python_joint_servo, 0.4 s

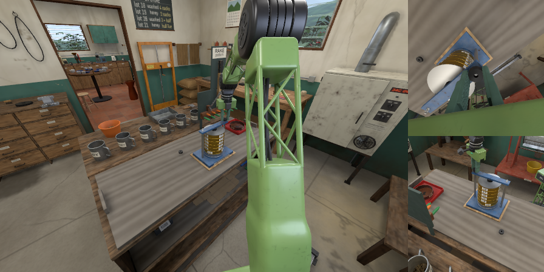R joints 7 29 94 0 58 170, 838 -101 252, 0 0 -100, 5 -100 0, 27. Torso joints 619. Base. Head -10 33. Camera 28 179 681, 83 -15 -54, -18 -98 0
arm.servo_j([0.129, 0.500, 1.638, -0.002, 1.004, 2.959])
arm.gripper.move(0.027)
torso.move(0.619)
base.move(0.000, 0.000, 0.000)
head.move(-0.176, 0.576)

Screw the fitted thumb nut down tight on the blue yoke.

arm.servo_j([0.130, 0.500, 1.638, -0.002, 1.004, 2.958])
arm.gripper.move(0.042)
